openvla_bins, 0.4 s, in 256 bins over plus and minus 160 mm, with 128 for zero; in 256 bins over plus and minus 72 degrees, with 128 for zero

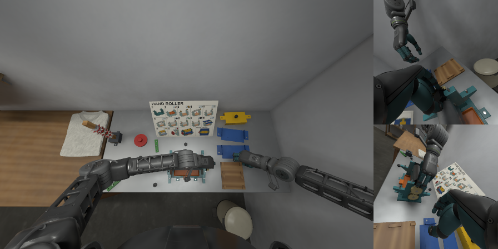R 293 204 692, -1 36 93, -84 -50 19, 33, tips 15 23 124, 24 70 125, 6 71 125, -10 41 66. L 106 239 730, 2 37 93, -100 3 1, 31, tips 14 -23 124, 24 -68 125, 6 -68 125, -10 -42 56. Base. Head 0 69. Camera 1723, 0 -36 -93

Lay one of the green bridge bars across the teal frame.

128 128 128 128 128 128 87 128 128 128 128 128 128 128 128 128 128 128 128 128 127 126 128 128 128 82 128 128 128 128 127 128 128 126 128 128 128 129 128 128 128 128 128
